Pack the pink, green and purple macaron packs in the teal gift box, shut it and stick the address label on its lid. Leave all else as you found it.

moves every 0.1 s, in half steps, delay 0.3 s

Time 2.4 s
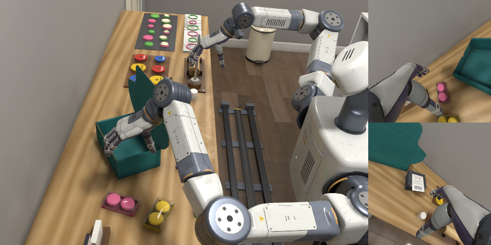C539 R539673559500600500400500501096t515488623i521606624m504606625r487607622l472604602e645632568 L481674436500600500600500498096t515512623i521394624m504394625r487393622l472396602e536657364

hold
R500496500 L500496500
R500486500e500486500 L500486500e500486500
R500472500e500470500 L500472500e500472500
R500458500e500458500 L500458500e500458500
R500448500e500456500 L500450500e500452502
R500448500e498456500 L500448500e500452502
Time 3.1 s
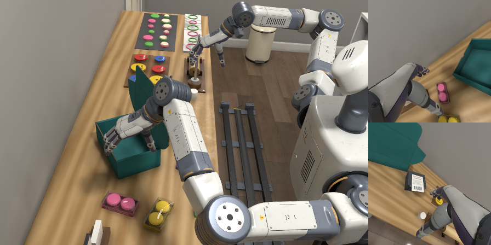C539 R539671559500600500400500501096t515488623i521606624m504606625r487607622l472604602e645631568 L481672436500600500600500499096t515512623i521394624m504394625r487393622l472396602e536656364

R500452500e500456500 L500450500e500454502
R500456500e500456500 L500454500e500456500
R500456500e500456500 L500456500e500456500
R500456500e500456500 L500456500e500456500
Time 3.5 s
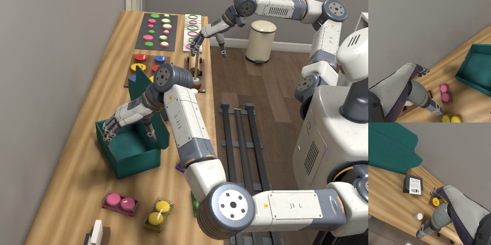C539 R539661559500600500400500501096t515488623i521606624m504606625r487607622l472604602e644623568 L481662436500600500600500499096t515512623i521394624m504394625r487393622l472396602e536647364

R500456500e500456500 L500458500e500456500
R500458500e500456500 L500458500e500456500
R500458500e500456500 L500458500e500456500
R500458500e500456500 L500458500e500458500
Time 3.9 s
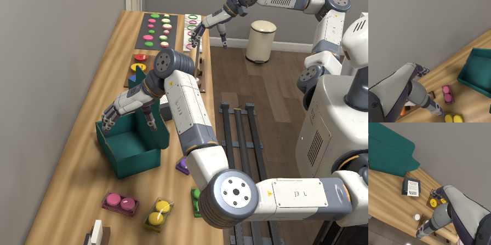C539 R539652559500600500400500501096t515488623i521606624m504606625r487607622l472604602e644614568 L481653436500600500600500499096t515512623i521394624m504394625r487393622l472396602e536638364

R500458500e500456500 L500458500e500458500
R500460500e500458500 L500458500e500458498
R500464500e500458500 L500464500e500460498
R500476500e502466500 L500478500e499472496
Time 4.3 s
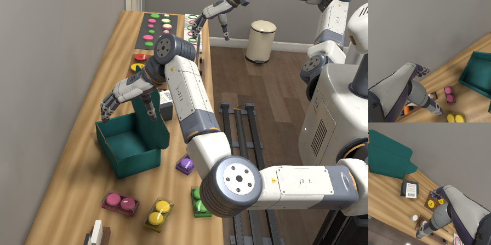C539 R539643559500600500400500501096t515488623i521606624m504606625r487607622l472604602e644605568 L481644436500600500600500499096t515512623i521394624m504394625r487393622l472396602e536629364

hold
hold
hold
hold
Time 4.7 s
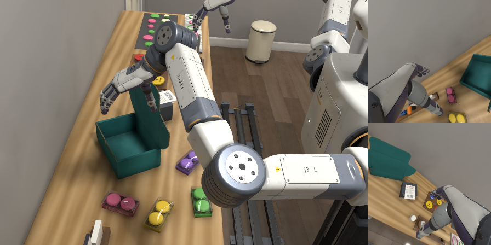C539 R539637559500600500400500501096t515488623i521606624m504606625r487607622l472604602e644597568 L481638436500600500600500498096t515512623i521394624m504394625r487393622l472396602e536621364

hold
hold
Re496520511
R500500500e493546522
Re486566530
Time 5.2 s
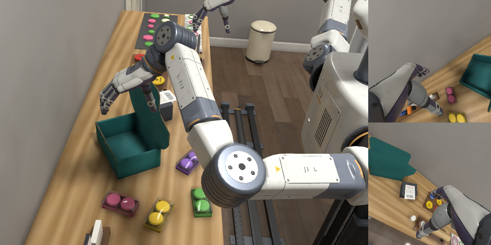C539 R539637559500600500400500501096t515488623i521606624m504606625r487607622l472604602e645596568 L481638436500600500600500498096t515512623i521394624m504394625r487393622l472396602e536621364

Re482570529
Re479566525
Re480556519
Re477550516
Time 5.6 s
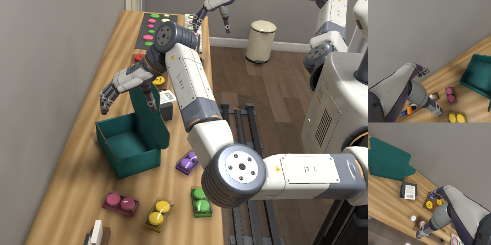C539 R539637559500600500400500501096t515488623i521606624m504606625r487607622l472604602e643604571 L481638436500600500600500498096t515512623i521394624m504394625r487393622l472396602e536621364

Re476548514
Re478544511
Re479538509
Re481530506
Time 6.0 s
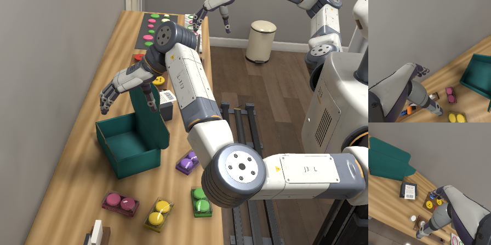C539 R539637559500600500400500501096t515488623i521606624m504606625r487607622l472604602e639616575 L481638436500600500600500498096t515512623i521394624m504394625r487393622l472396602e536621364

Re483528506
Re487526505
Re487524505
Re485522506
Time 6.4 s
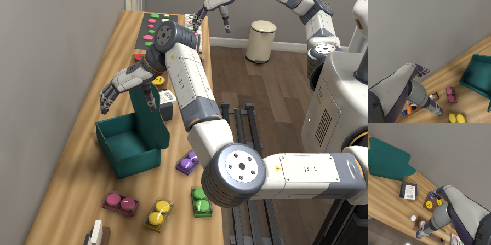C539 R539637559500600500400500501096t515488623i521606624m504606625r487607622l472604602e635623577 L481638436500600500600500498096t515512623i521394624m504394625r487393622l472396602e536621364

hold
Re488516503 Le500498500
hold
hold
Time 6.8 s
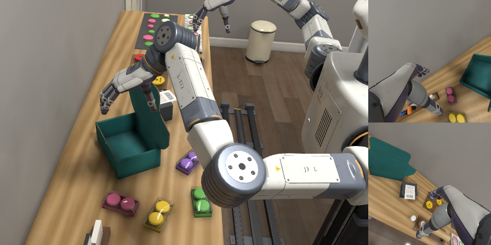C539 R539637559500600500400500501096t515488623i521606624m504606625r487607622l472604602e633628578 L481638436500600500600500498096t515512623i521394624m504394625r487393622l472396602e536621364

hold
hold
R476506469495500497500t500509501i500491501m500491500r500491500l500493504 L519508469500508500500t500491501i500509501m500509500r500510500l500507504
R452510435490500494500t500512501i500488501m500488500r500488500l500491505 L536518436500516500500t500489501i500512501m500512500r500512500l500509505
R434508409488500493500t500513501i500487501m500488500r500488500l500491504 L547528411500520500500t500493501i500509501m500512500r500512500l500509504
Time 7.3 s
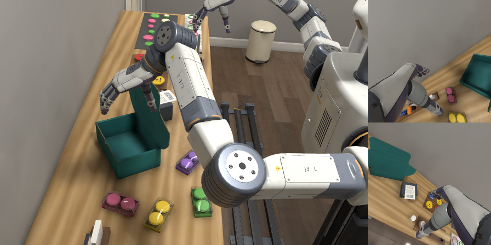C539 R539637559500600500400500501096t515488623i521606624m504606625r487607622l472604602e631630578 L481638436500600500600500498096t515512623i521394624m504394625r487393622l472396602e536621364

R431500405490504492500t500512500i500489500m500488500r500488500l501490504 L548530407502520500500t500495500i500504500m500505500r500505500l501504502
R429494406490506492500t500512500i500489500m500488500r500488500l501492503 L552528406500522500500t500496500m500501500r500503500l500502501
R430490412490508494500t500512500i500490500m500488500r500488500l500484502e392480484 L555526411500522498500t500484501i500507501m500502500
R429486414491510496500t500512500i500489500m500488500r500488500l500488500 L556526413500522498500t500496500i500502500
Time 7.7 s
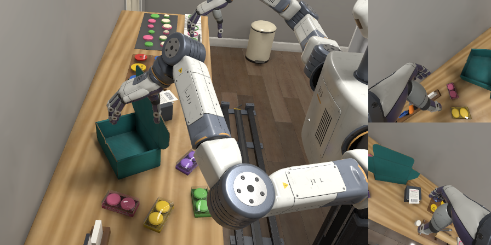C539 R531638549503600495400503501080t515499624i521594626m504595625r488595622l472596607e621629579 L487641426500600500599500490082t515502624i521405626m504405625r488405622l472404607e539625351

R429482416491512496500t500501500i500497500m500496500r500494500l500495499 L553528412500522498500t500486500i500507500m500506500
R428482412493514496500t500509499i500495499m500498499r500495500l500498499 L551528410500522498500t500506499i500498499m500501500
R430482412495516497500t500502500i500495500m500495500r500496500l500497500 L549528411500522498500m500499500e589514414
R430486410496520499500t500503500i500495500m500495500 L548524415500520500500
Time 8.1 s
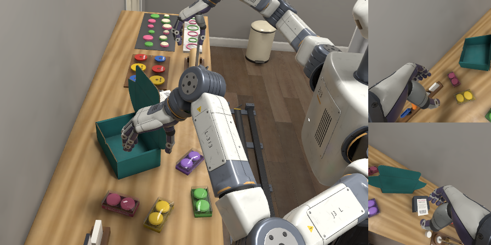C539 R517637530508599488401508507052t515514625i521580626m504580625r488580622l473579610e599625576 L498646408500600500597500475068t515492625i521410626m504408625r488408622l472406608e550632331

R432494409496520499500i500499500m500499500 L542520426500518500500
R436504408498522499500t501515497i500493498m500498499e416478439 L527512457
R436516410500524500500t500502500i500499500m500499500e421480434 L509506486
R438528412500524502500t500507499i500496500m500497500e429486434
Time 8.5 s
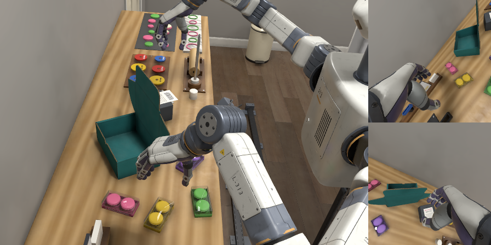C539 R503633512509598482402512517041t515518624i521574626m504575625r488574622l473576609e578621567 L508652390500600500592500461073t515497624i521409625m504409625r488408622l472406608e568636313

R445542412500526502500t499494501i500503501m500500501
R453556412502528500500
R460568417504530499500
R468580423504530501500
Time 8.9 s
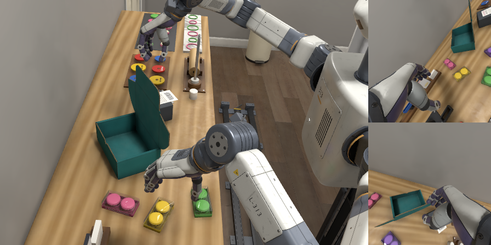C539 R490636493506598480406512533033t515524624i521571625m504573625r488574622l473576609e561617553 L511654384500600500590500456074t515498624i521409625m504408625r488408622l472406608e575636309

R474588432504530501500
R480596441506530501500e460528435
R485602446508532500500
R489604453510534500500
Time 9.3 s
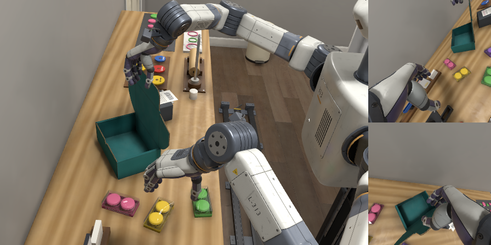C539 R481649476502598482415512551037t515521624i521573625m504573626r488574622l473576609e549619539 L511654384500600500590500457074t515498624i521409625m504408625r488408622l472406608e575636309

R492608459512534497500
R495608468512534497500e475546428
R498612474513534495500e481546428 L500500500
R498600484511532495500
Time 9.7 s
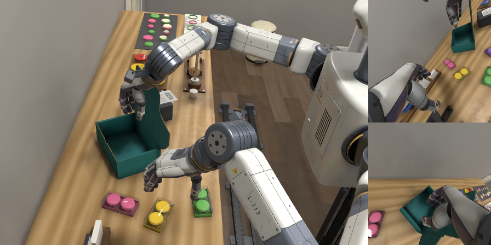C539 R478669465499599487428509569038t514521624i521573625m504573626r488574622l473576609e541626525 L511654384500600500590500457074t515498624i521409625m504408625r488408622l472406608e575636309

R499586488511526495500
R499550496508516498500
R501520498
hold
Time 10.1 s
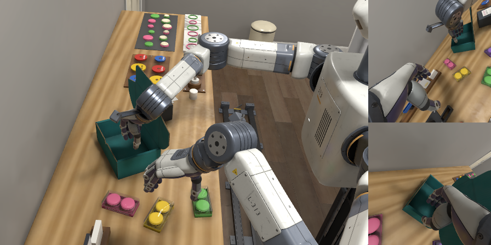C539 R477691460500600495447504584038t514521624i521573625m504573626r488574622l473576609e537636510 L511654384500600500590500457074t515498624i521409625m504408625r488408622l472406608e575636309

hold
hold
R498520500t501505500i500495500m500494500r500495500l500495500
R498540499
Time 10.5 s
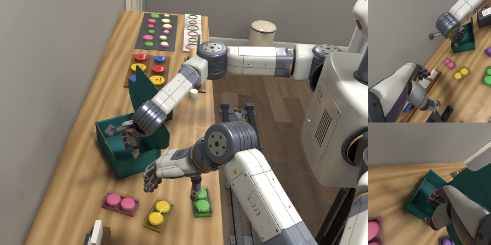C539 R477697459501600499453501588038t514521624i521573625m504573626r488574622l473576609e536640505 L511654384500600500590500457074t515498624i521409625m504408625r488408622l472406608e575636309

R500548498i500495500m500494500r500495500l500495500
R500542500t500503500i500495500m500494500r500495500l500495500
R500530500t500503500i500495500m500494500r500495500l500495500
R500522500i500495500m500494500r500495500l500495500
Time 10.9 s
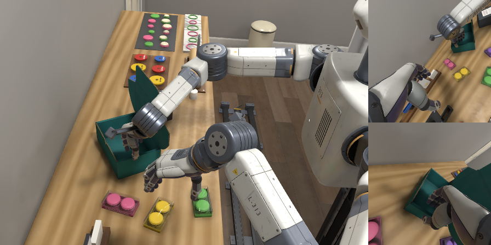C539 R477701459501600499453501588030t515524624i521569625m504569626r488570622l473572609e537642505 L511654384500600500590500457074t515498624i521409625m504408625r488408622l472406608e575636309

R500512500t500503500i500495500m500494499r500495500l500495500
R500508500t500504500i500495500m500494499r500495500l500495500
Ri500494500m500495500r500494500l500495500
Rt500504500i500494500m500496500r500494500l500495500
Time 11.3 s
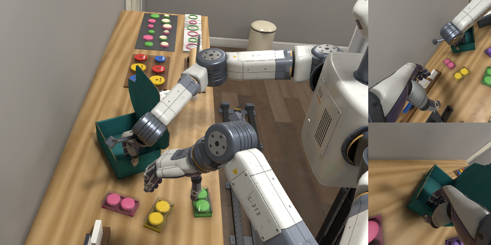C539 R477708459501600499453501588020t515527624i521563625m504562626r488564622l473566609e537645504 L511654384500600500590500457074t515498624i521409625m504408625r488408622l472406608e575636309

Rt500504500i500494500m500498500r500494500l500495500
Rt500504500i500494500m500501500r500494500l500495500
Rt500502499i500498499m500499499r500494500l500493500
R504500499500494500500t500507498i500496498m500498499r500498499
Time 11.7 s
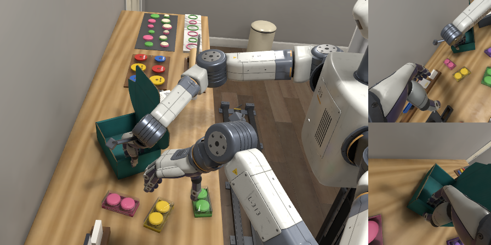C539 R477709459501600499453501588010t515531624i521557626m504556625r488557622l473560609e537646504 L511654384500600500590500457074t515498624i521409625m504408625r488408622l472406608e575636309

R513500501500486500500t501513496i499494497m500496499r500496498e500492518
R519500504500480500500t501516495i499494497m500496499e503490532
R524500507500474500500i499492497m500496499r501498499l500499500e505490540
R527500508500470500500r501498499l500498500
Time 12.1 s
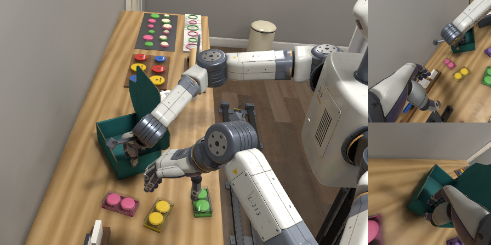C539 R477709459501600499451501587008t515532624i521554626m504555625r487553623l472553609e537646504 L511654384500600500590500457074t515498624i521409625m504408625r488408622l472406608e575636309

R529498510500464500500i500491497
R529500512500462498500r500499500
R532500513500460498500
R530500516498460500500
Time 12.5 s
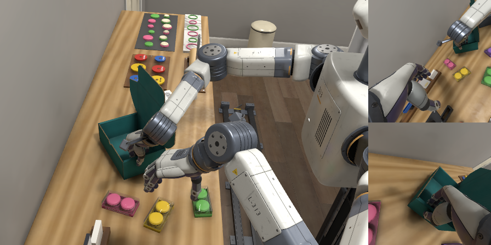C539 R482709460501600499437501578005t516534624i520555626m504553625r488552621l472551609e538644512 L511654384500600500590500457074t515498624i521409625m504408625r488408622l472406608e575636309

R529500518498460500500t498513496i499490496r500499499
R527500520500460500500e524486558
R525500521500460500500e523480554
R524500523500460500500e527486555
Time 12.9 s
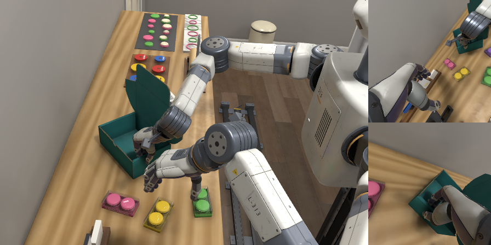C539 R488709463501600499418502558005t517534624i521555626m504552625r488551621l472550609e541643524 L511654384500600500590500457074t515498624i521409625m504408625r488408622l472406608e575636309

R522500526500460498500e532490558
R518500526500460498500e533490554
R518500526500460500500e535488553
R517500529500460500500
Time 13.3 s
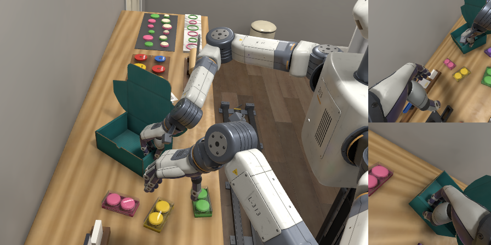C539 R493709467501600500406501533005t517534624i521555626m504552625r488550620l472550609e546640535 L511654384500600500590500457074t515498624i521409625m504408625r488408622l472406608e575637309

R515500529500460500500
R511500530500460500500
R511500530500460500500t497513496
R509500531500460498500
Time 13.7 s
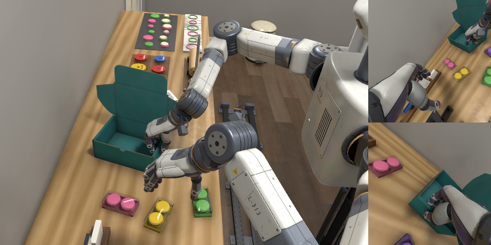C539 R497709473502600500400502505005t517534624i521555626m504552625r488550620l472550609e553638546 L511654384500600500590500457074t515498624i521409625m504408625r488408622l472406608e575636309

R505500530500460500500
R503500530498460500500e532478532
R503500530498460500500
R501500531500460498500
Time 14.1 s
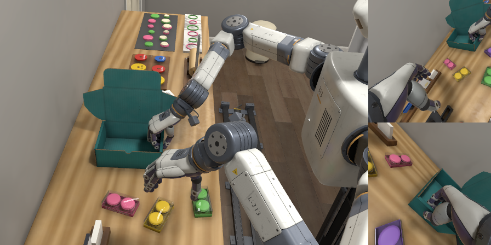C539 R499709479502600501403502478005t516534624i521555626m504553625r488550621l472550609e561636554 L511654384500600500590500457074t515498624i521409625m504408625r488408622l472406608e575636309

R499500529502460500500
R496500528500460500500
R494500528500458500500
R492500527500458500500
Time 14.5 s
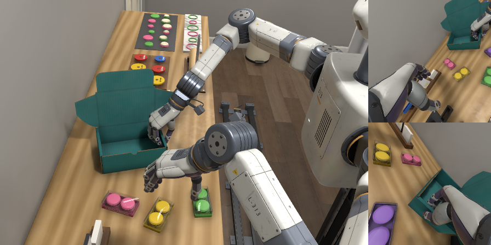C539 R500709485502600501413502451005t516534624i521555626m504553625r488550621l472550609e566632560 L511654384500600500590500457074t515498624i521409625m504408625r488408622l472406608e575637309

R491500525500458500500
R490500521500460500500
R490500521500460500500
R488500519500458500500
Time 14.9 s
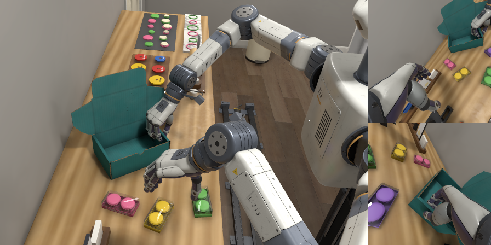C539 R499709490501600501430502429005t516534624i521555626m504553625r488550621l472550609e569630562 L511654384500600500590500457074t515498624i521409625m504408625r488408622l472406608e575637309

R488500517500458500500
R487500513500460500500
R486500511500464500500
R488500509500470500500e479506482
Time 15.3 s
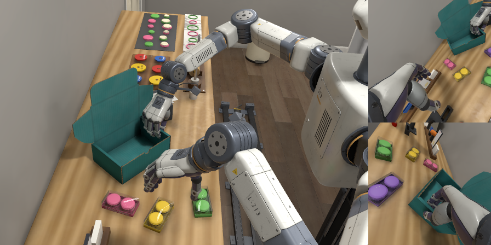C539 R497709495501600501451502413005t515534624i521554626m504553625r488550621l472550609e569634561 L511654384500600500590500457074t515498624i521409625m504408625r488408622l472406608e575637309

R489500507500474500500
R493500504500482502500
hold
R500500500500498500500
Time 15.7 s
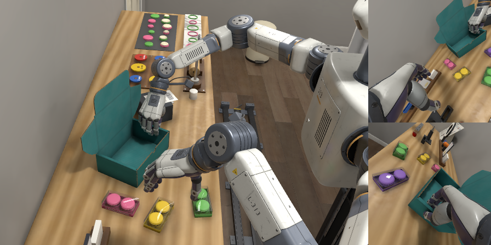C539 R494709497501600501475501403005t515534624i521554625m504553625r488551621l472550609e565638558 L511654384500600500590500457074t515498624i521409625m504408625r488408622l472406608e575637309

hold
R500500500
R500500500500498500500
R498500500500488500500
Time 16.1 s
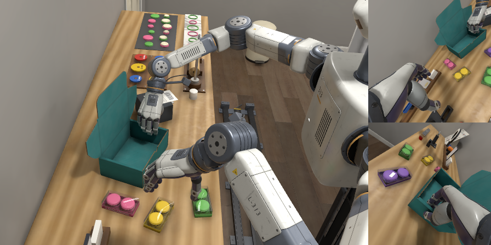C539 R493709498500600501482501402005t515534624i521554626m504553625r488551621l472550609e564638557 L511654384500600500590500457074t515498624i521409625m504408625r488408622l472406608e575636309

R498500499500480500500
R497500497502476500500
R497500497502478500500
R498500499500486500500
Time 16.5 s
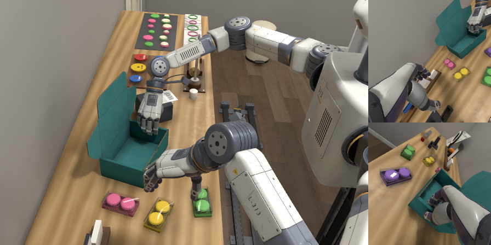C539 R493709498500600501488501401005t515534624i521554626m504553625r488550621l472550609e563638556 L511654384500600500590500457074t515498624i521409625m504408625r488408622l472406608e575636309

hold
R502500500500498500500
hold
hold
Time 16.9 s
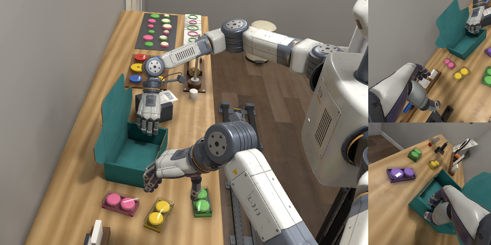C539 R492709497500600502499502400005t516534624i521555626m504552625r488550621l472550609e560640553 L511654384500600500590500457074t515498624i521409625m504408625r488408622l472406608e575636309

Rt499507498i500496499m500499499 L487512513498514500500
Rt500501500i500501500m500499500 L472524529496526501500
R498498500t500498500i500502500m500502500r500502500l500502500 L461534542496534501500
R498496500t500496500i500504500m500504500r500504500l500505500 L458536547495536503500
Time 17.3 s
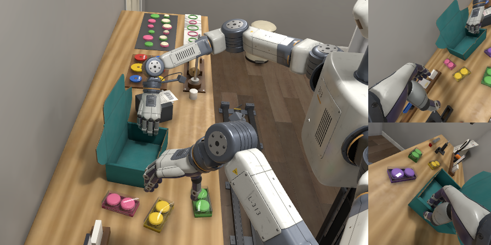C539 R492709497500600502500502400005t515534624i521555626m504553625r488550621l472550609e560640553 L511654384500600500590500456074t515498624i521409625m504408625r488408622l472406608e575636309

R498492500t499490500i500514500m500514500r500511500l500515500 L458536547495538503500
R500484500t499484499i500517499m500518500r500522501l499522500 L458536547495538503500
R500464500t500490500m500516501l500518500 L458538547495538503500
R502442501i500507500m500509500r500513501e509470510 L458542549495538503500
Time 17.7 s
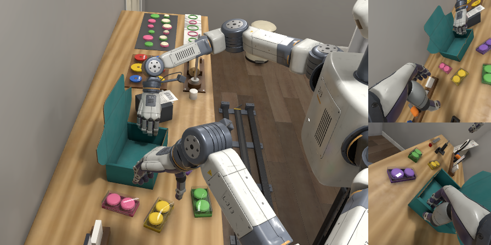C539 R492708497500600502500502400012t516530624i521558626m504556625r488553620l473553609e560640553 L503660393498600496577499436074t515498624i521409625m504408625r488408622l472406608e568640314

R514420507500508500500l501506500e524458525 L458540549495538503500
R531406511500514498500t500501500e540452540 L460542548495538503500
R549402517498518499500e556458548 L462544548495538503500
R558408521498518499500e565466549 L463546545494538501500
